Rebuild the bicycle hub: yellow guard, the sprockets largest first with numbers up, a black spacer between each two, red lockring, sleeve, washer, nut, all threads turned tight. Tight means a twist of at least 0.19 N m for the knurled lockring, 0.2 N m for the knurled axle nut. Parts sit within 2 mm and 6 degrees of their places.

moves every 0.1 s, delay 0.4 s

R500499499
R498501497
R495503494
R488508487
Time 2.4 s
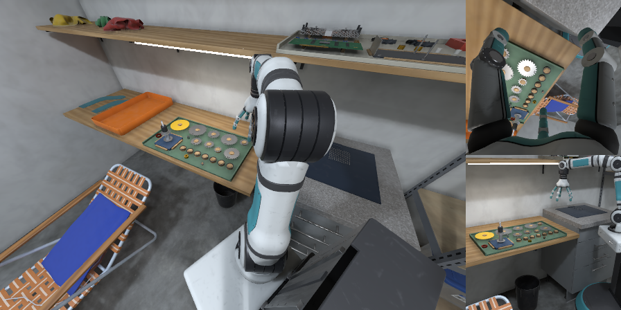C545 R523604400500600500420500440158t500410647i585472647m553573647r447573647l415472647e520534299

R480512480
R474517474
R470519470
R469521468
R468521468
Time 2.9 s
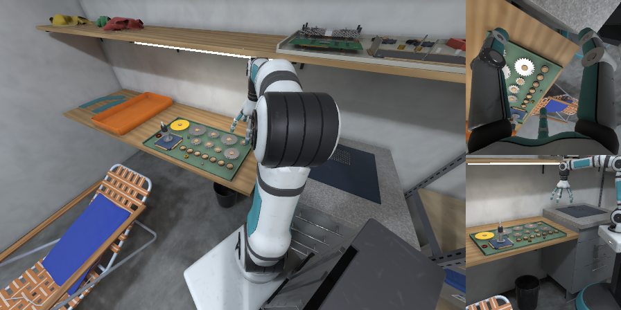C545 R519607396500600500420500440158t500410647i585472647m553573647r447573647l415472647e519533296

R469520469
R470519470
R475517474
R480514479
R485510485
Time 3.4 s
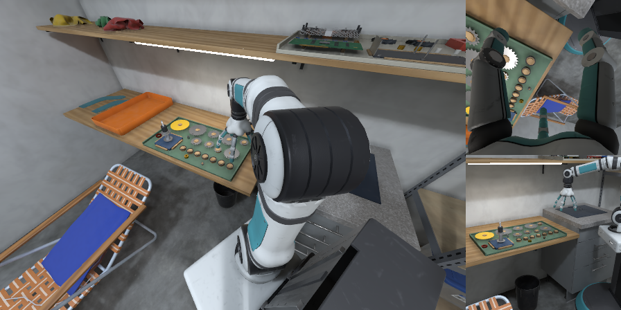C545 R501619379501600500420501440158t500410647i585472647m553573647r447573647l415472647e520532282

R491506490
R496503495
hold
R500500500
hold
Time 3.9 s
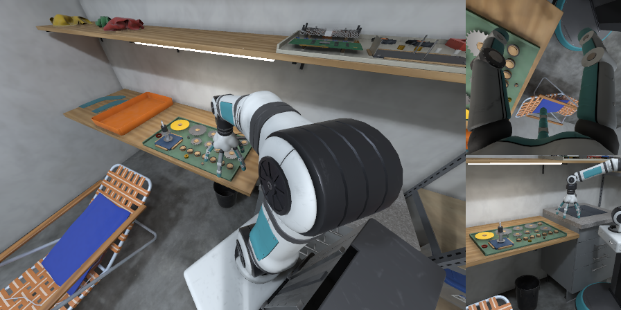C545 R491626369501600500420501440158t500410647i585472647m553573647r447573647l415472647e521532276

hold
R501497500
R501491500e500491500
R500482500e500482500
R500476500e500478500
R501474500e500479499
R501475500e500479499
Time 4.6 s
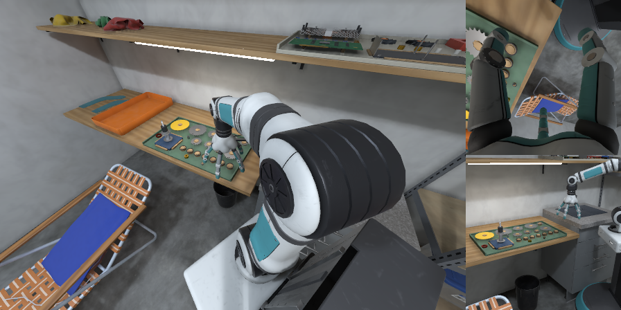C545 R491626368500600500420500440158t500410647i585472647m553573647r447573647l415472647e522532276

R501478500e500479500
R501479500e500479500
R501480500e500479500
R501481500e500479501
R501486500e499479502
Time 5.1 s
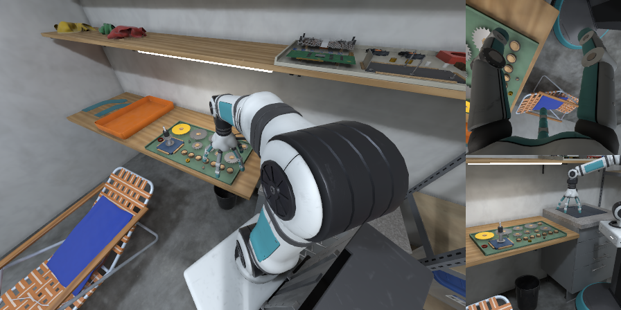C545 R491624368500600500420500440158t500410647i585472647m553573647r447573647l415472647e522531276

R500493500
hold
hold
hold
hold
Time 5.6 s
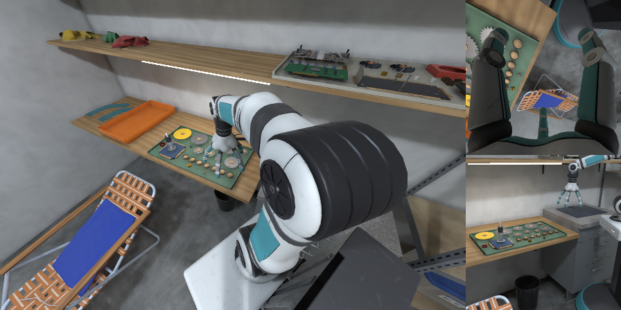C545 R491626368500600500420500440158t500410647i585472647m553573647r447573647l415472647e521532276

hold
B503504496
B510510490
B517517483
B524524476
B530531469
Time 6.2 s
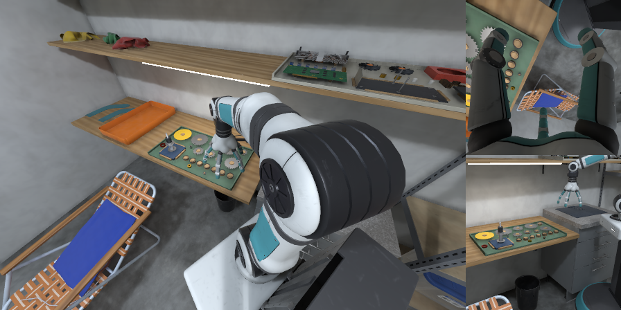C545 R491626368500600500420500440158t500410647i585472647m553573647r447573647l415472647e521532276

B536536464
B541540460
B545543456
B548545452
B549547450
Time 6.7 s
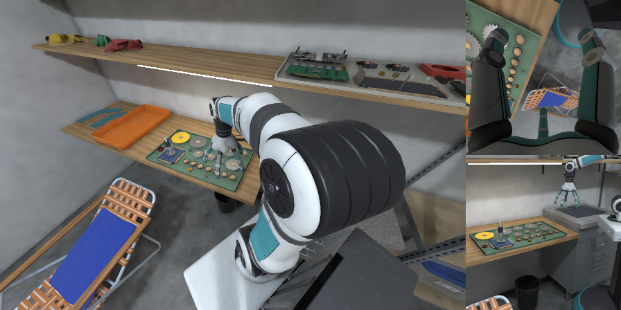C545 R490626368500600500420500440158t500410647i585472647m553573647r447573647l415472647e521533276

B550548450
B549548451
B547546453
B544543455
B541539459
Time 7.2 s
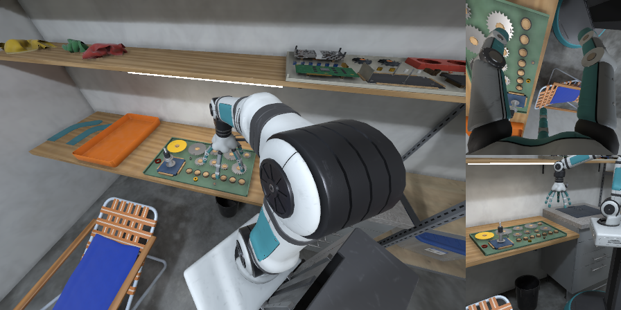C545 R491626368500600500420500440158t500410647i585472647m553573647r447573647l415472647e518532277

B536535463
B531530469
B524525475
B517518482
B510511489
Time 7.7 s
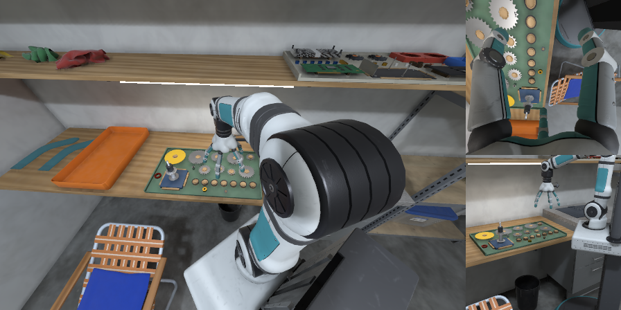C545 R491626368500600500420500440158t500410647i585472647m553573647r447573647l415472647e520532277

hold
hold
hold
hold
hold
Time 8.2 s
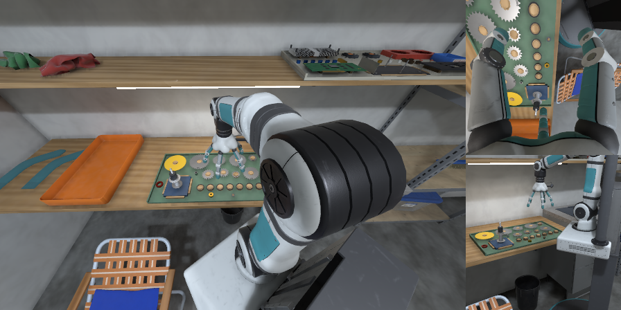C545 R491626368500600500420500440158t500410647i585472647m553573647r447573647l415472647e522532276

hold
hold
R497501499500504500500
R492502499500508500500
R483504498500513500500
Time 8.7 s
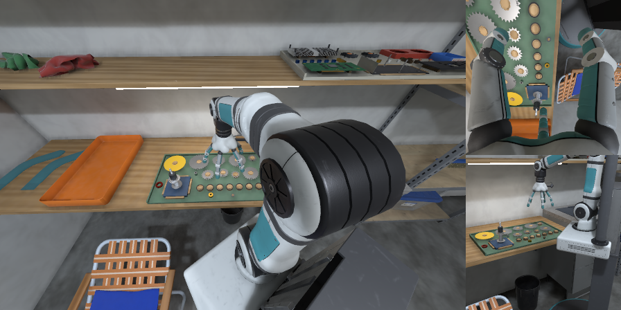C545 R491626368500600500420500440158t500410647i585472647m553573647r447573647l415472647e521532276

R475506497500516500500
R467508496500518500500
R461509496500518501500
R459510495500518501500
R459510495500518501500
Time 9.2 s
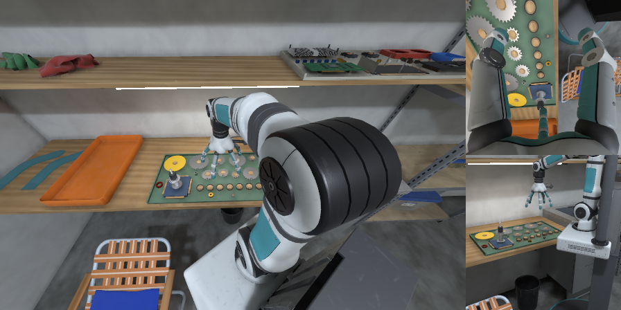C545 R487627368500600500414500450158t500410647i585472647m553573647r447573647l415472647e521532278

R459510495500519501500
R459510495500519501500
R459510495500518501500
R459510495500518501500
R459510495500518501500
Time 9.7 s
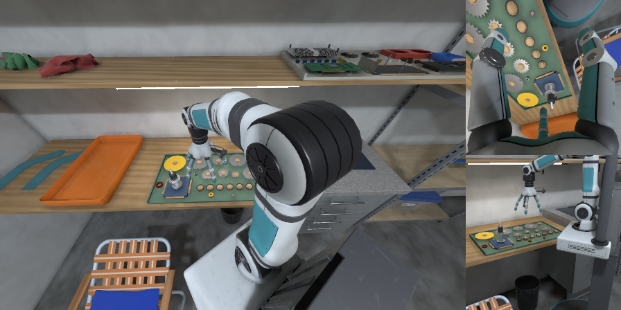C545 R464633365501600500401501485158t500410647i585472647m553573647r447573647l415472647e516532288

R459510495499518501500
R459510495498518502500
R460509495497518503500
R460509495496518503500
R460510495496518502500
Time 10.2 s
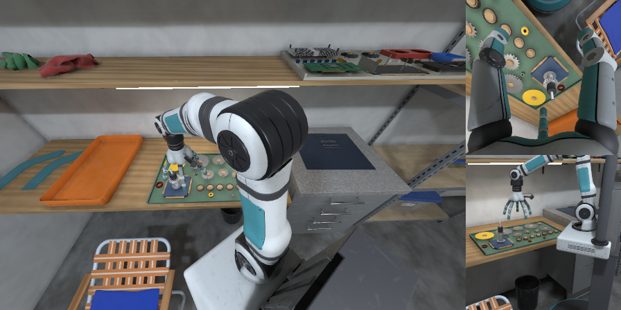C545 R441639362501600500402501519158t500410647i585472647m553573647r447573647l415472647e505535297

R460510495496518502500
R460509495496518503500
R460509495496518502500
R460509495495518502500
R460510495495518502500
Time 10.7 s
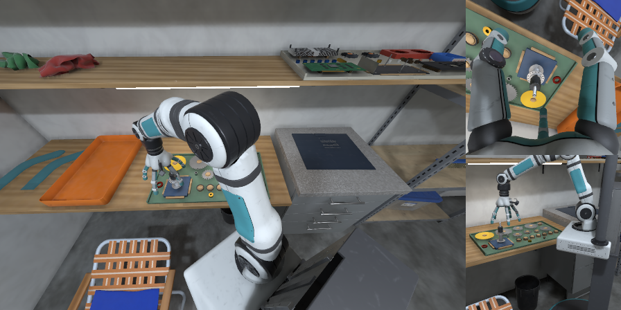C545 R418644359497600494414501551158t500410647i586472647m553573647r447573647l415472647e491540305

R460510495495518501500
R462513496495518501500
R466518496495517501500
R476525497495517501500
R486531499495518500500
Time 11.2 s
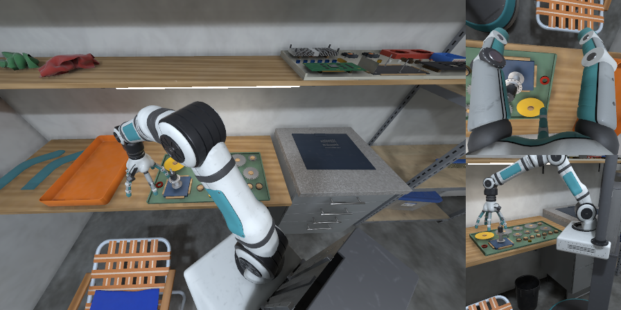C545 R396650356492599488436505577158t500410647i585472647m553573647r447573647l415472647e477549312

R495533500494518500500
R500532500494518500500
R502527500494518500500
R502521500494517499500
R502514500495513499500
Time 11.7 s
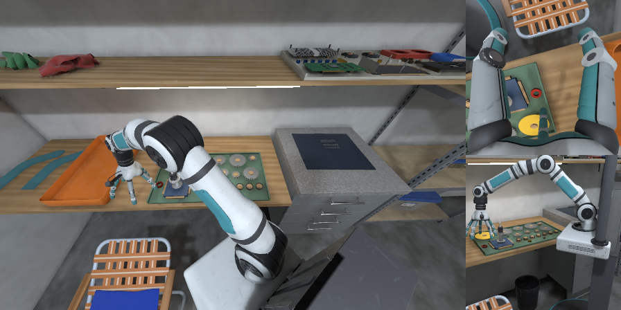C545 R382663354488598481465513593158t500410647i586472647m553573647r447573647l415472647e467559317

R501508500497509500500
R502503500498505500500
hold
hold
hold
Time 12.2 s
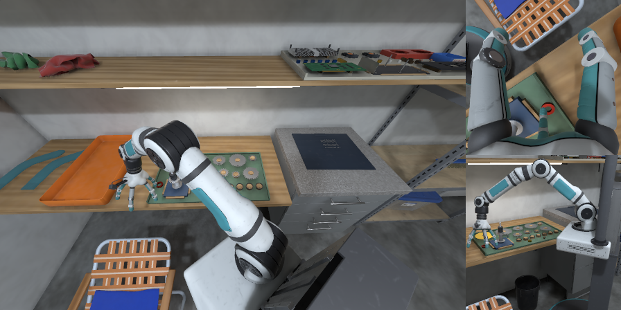C545 R382675354484596476491523597158t500410647i586472647m553573647r447573647l415472647e465563320

hold
hold
R502498499
hold
R502498500
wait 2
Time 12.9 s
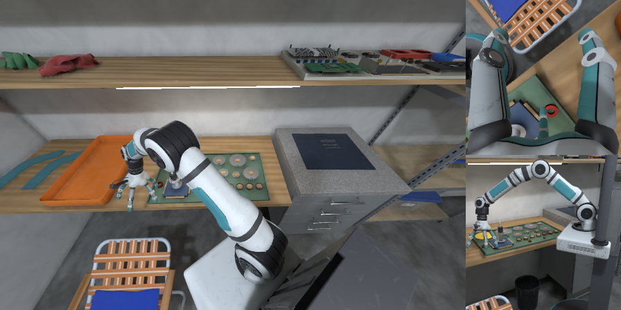C545 R382676354483595475496525597158t500410647i586472647m553573647r447573647l415472647e465563321

R501505502
R501511503
R500515504
R500515504
R501511507
R502504511
R502501514
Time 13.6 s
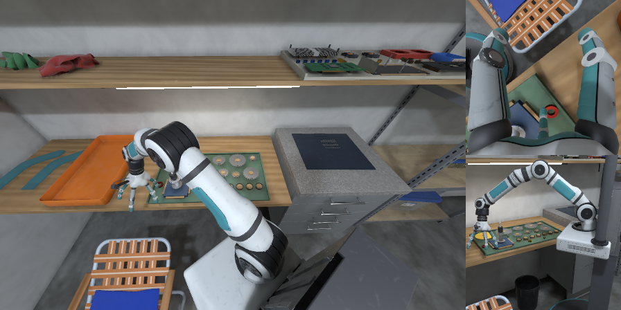C545 R382679355483595475496525597158t500410647i586472647m553573647r447573647l415472647e463565322

R501501516r499505498
R500501516r499507498
R501501516
R501501517r499510497
R501501517r499509497
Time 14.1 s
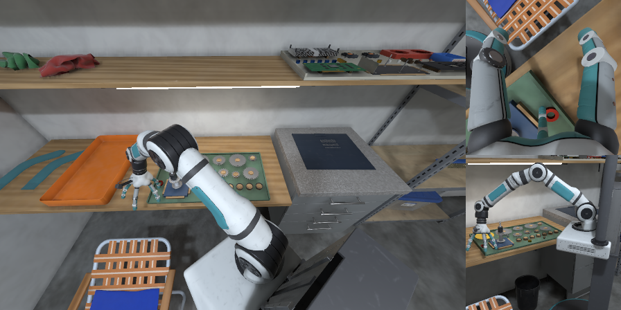C545 R381683360483595475496525597158t500410647i586472647m553573647r448568648l415472647e462568325

R501501516r499509497
R501501516r499509497
R501501516r499508497
R501499515
R501493509
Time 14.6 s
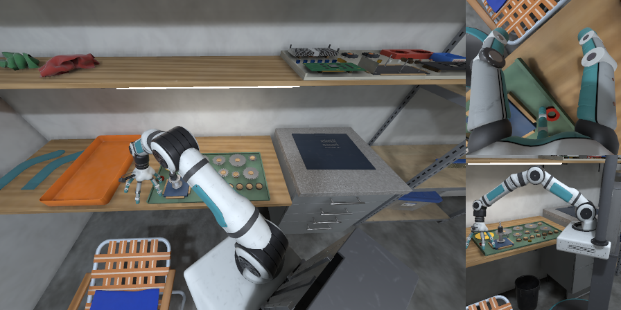C545 R381683369483595475496524597158t500410647i586472647m553573647r447571647l415472647e461573330

R501486501
R501483497r500497501
R502486497r501495502
Rr501494502
R501497499
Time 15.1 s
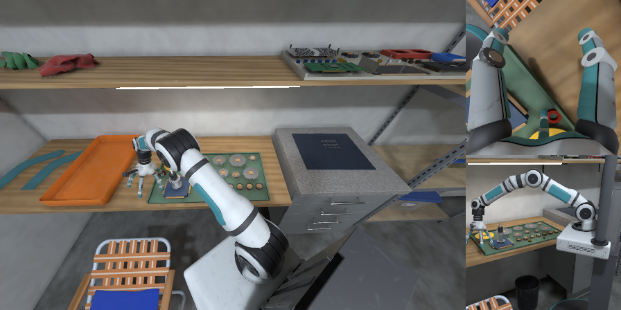C545 R381682375483595475496525597158t500410647i586472647m553573647r447578645l415472647e462576332

hold
R501498500
Rt500502500i498501500m499499500r501498500l502501500
R502499506502500499500t500505500i495502500m497496500r503496500l505502500
R502499514505499497500r503496500
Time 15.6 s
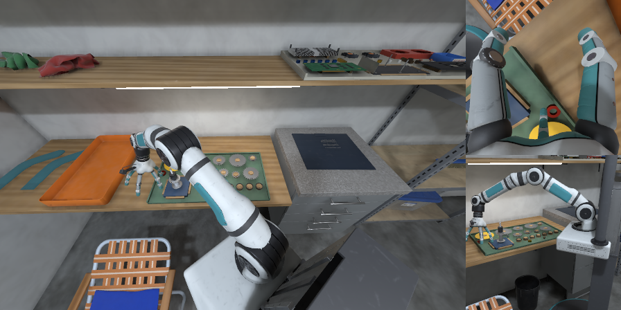C545 R381677375483595475496525597158t500410647i586472647m553573647r447573646l415472647e463574331

R503499527507499496500t500504500i496501500m498496500r503496500l504501500
R505498538509498495500t500503500i496501500m498497500r503496500l504501500
R509498547510498494500t500503500m498497500
R513498549510498493500t500503500
R520499549510498493500t500502501i495502501m497496501r503496501l505502501
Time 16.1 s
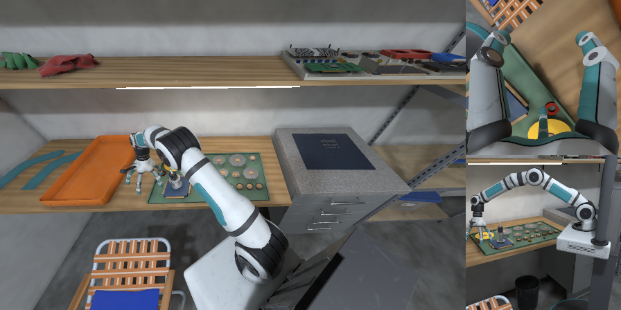C545 R381677378485596478496522597155t500414647i581474647m550569647r450569647l419474647e462575332

R525499547509498494500t500511502i483506502m489486502r511485502l517506502
R531498541506498496500t500501500i500500499m500500499r499501500l500500499
R536498535503498498500t500506500i493502501m495494501r504494501l507502501
R535499527502498500500t500495498i509497498m505507498r494508498l491497498
R529502518m504505499
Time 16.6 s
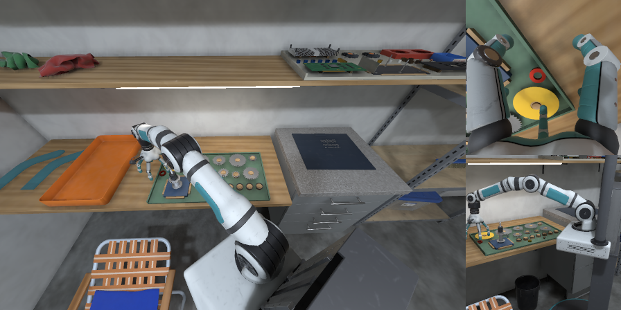C545 R388677405498600496493504600143t500419647i575476647m547564647r454563647l425476647e461588340

R519504510500499500500t500495499
R510505505500499500500
R504504501
hold
R502499499
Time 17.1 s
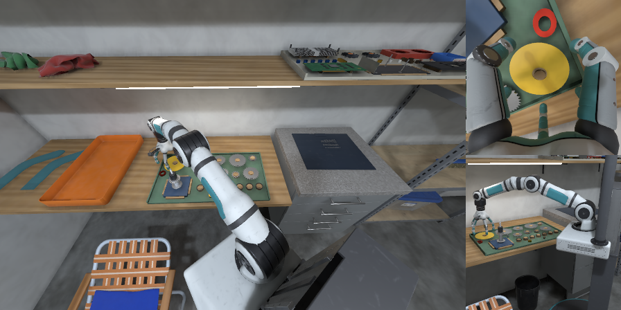C545 R403677419500600500490500600139t500421647i573476647m545562647r455562647l427476647e467586345

hold
hold
R500504499500499500500
R500509499500498500500
R500515499500498500500
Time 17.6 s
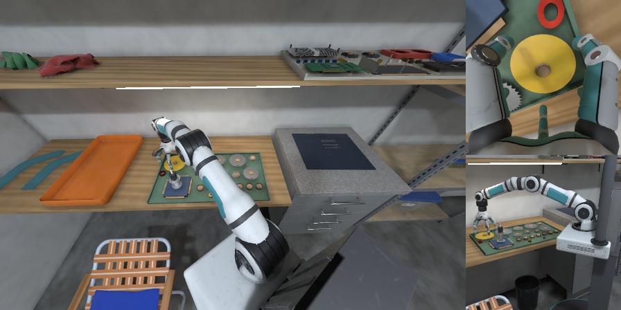C545 R406679421500600500490500599144t500419646i576475646m547565647r453565647l424475646e468586345

R500518499500498500500
R501516499500498500500
R501509499
R502503499
Rr500501500
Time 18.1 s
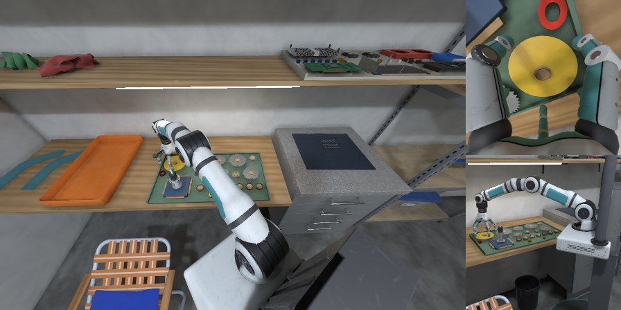C545 R405684421500600500487500599144t500419646i576475646m547565647r453565647l424475646e467590346

R501500500
Rt500504500i498501500m499499500r501499500l502501500
Rt500506500i495502500m497496500r503496500l505502500
Rm495494500
Rt500503500i495502500m497497500r503496500l505501500
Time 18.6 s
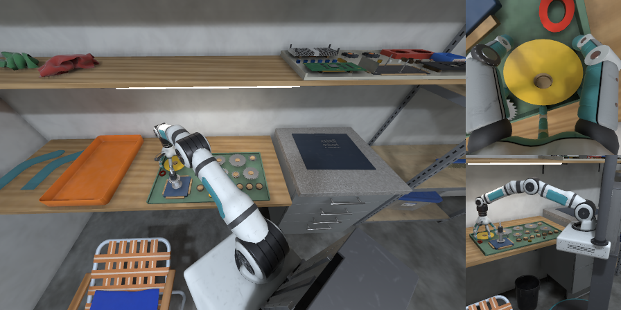C545 R405688420500600500486500599144t500419646i576475646m547565647r453564647l424475646e467591347

Rt500502500i495502500m497497500r503496500l505501500
Rt500499500i497501500m499499500r502498500l503501500
Rt500503501i493502501m496494501r505494501l507502501
hold
Rt500503501
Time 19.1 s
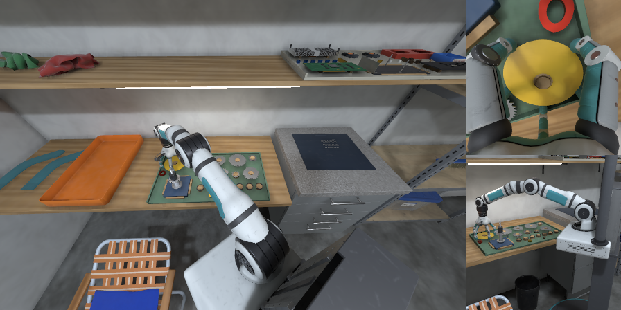C545 R405688420500600500486500599133t500424646i571477646m543560647r456560646l430477646e467591347

R501497500i493502501
R501495500l506503501
R502494499r503495501
R502492499
R501488500
R501485500m497496500
R501486500
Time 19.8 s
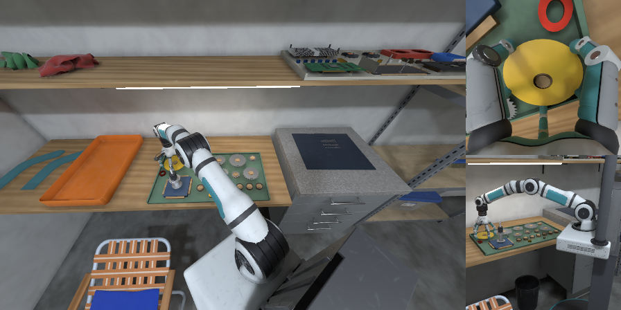C545 R405687420500600500486500599132t500424647i570477646m542558647r457560647l430477646e467591346

R501489499
R501494500m497497501
Rl507502501
R502499500
hold
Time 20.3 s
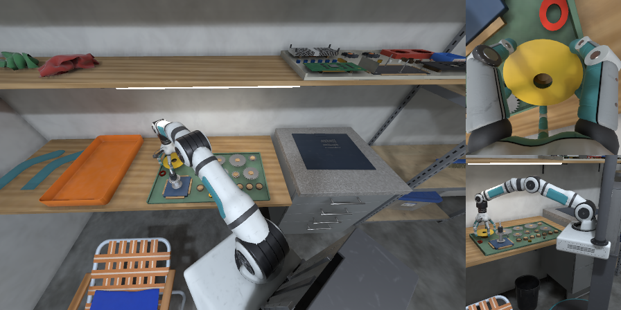C545 R405681420500600500486500599132t500424647i570477646m542558647r456560647l430477646e467588346

R502497499
R502492498
R502485496l506503501
R504473490
R507463482
R510456475
